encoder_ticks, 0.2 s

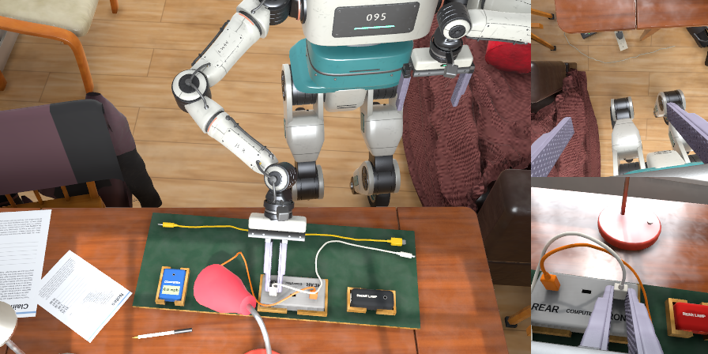R joints 71 47 -85 90 34 -58 70, 674 -298 813, 70 -13 -70, -19 -98 -1, 17. L joints 105 38 -78 128 -67 99 -87, 300 120 986, 0 0 -100, 0 -100 0, 128. Torso joints 295. Base. Camera 1251 -366 2113, -56 5 -83, 9 100 0
2852,2581,1083,3068,2440,1385,2842,17,3245,2478,1158,3501,1282,3173,1058,128,295,0,0,2048

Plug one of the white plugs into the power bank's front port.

2854,2586,1084,3074,2440,1387,2838,0,3246,2479,1159,3503,1283,3172,1059,128,295,0,0,2048
